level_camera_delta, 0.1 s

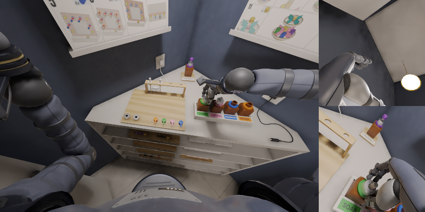R 234 404 369, -1 100 0, 12 0 99, 34, tips 8 22 124, 25 70 126, 4 72 126, -10 42 56, -22 41 51. L -232 -43 208, 62 -70 35, 67 71 23, 96, tips 15 12 123, 21 -106 124, 4 -106 125, -13 -107 122, -28 -104 102. Camera 1393, 0 78 62, 100 0 0

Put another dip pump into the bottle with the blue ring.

R500500500500500500505t505498500i499504499m501502499r500499506l501498505 L500500500
